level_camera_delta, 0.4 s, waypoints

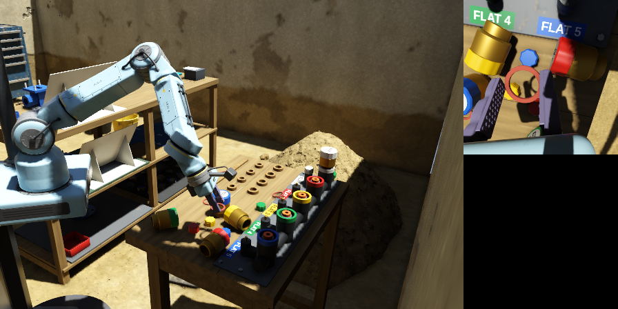R -26 562 896, 46 88 -9, -17 0 -99, 40. Base. Camera 674, 1 41 91, 100 -3 0

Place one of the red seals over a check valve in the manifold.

R579482415500506499497 B500500500
